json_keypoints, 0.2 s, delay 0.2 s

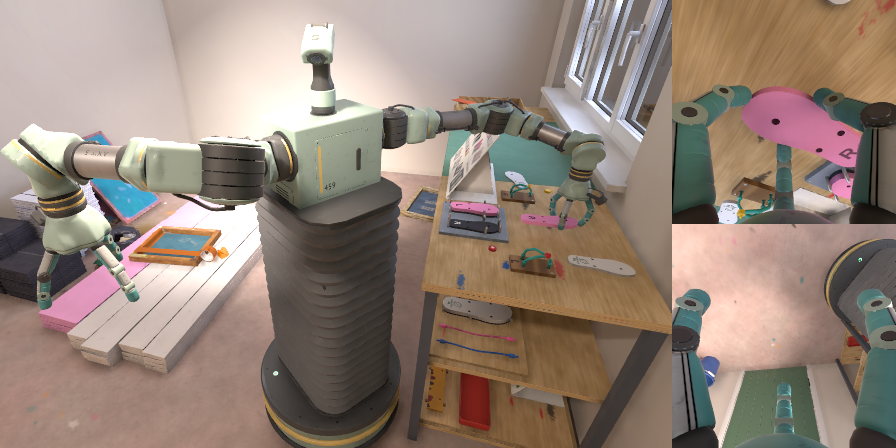R 164 -587 278, 0 0 -100, 0 100 0, 142, tips 0 -82 147, 71 41 147, -71 41 147. L 413 655 67, 1 0 -100, 20 -98 1, 72, tips 0 41 147, 38 -21 146, -41 -23 147. Base. Camera 849 -545 709, -70 49 -52, 58 81 -3
{"right": {"points": [164.7, -586.7, 398.3, 164.4, -667.8, 278.4, 164.4, -505.7, 278.3], "thumb": [0.0, -81.8, 146.7], "index": [70.7, 40.8, 146.7], "middle": [-70.7, 40.8, 146.7]}, "left": {"points": [412.3, 655.2, 187.0, 422.4, 609.9, 67.2, 403.8, 699.5, 66.7], "thumb": [0.0, 40.6, 146.7], "index": [38.3, -21.3, 146.4], "middle": [-40.6, -23.4, 146.8]}, "base": [0.0, 0.0, 0.000]}

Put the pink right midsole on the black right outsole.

{"right": {"points": [164.6, -586.8, 398.2, 164.3, -667.9, 278.2, 164.3, -505.8, 278.2]}, "left": {"points": [341.4, 592.3, 223.9, 349.7, 554.3, 104.1, 334.1, 629.0, 103.6], "thumb": [0.0, 35.7, 145.9], "index": [30.4, -18.4, 145.4], "middle": [-33.7, -19.6, 146.1]}, "base": [-0.1, 0.1, 0.000]}
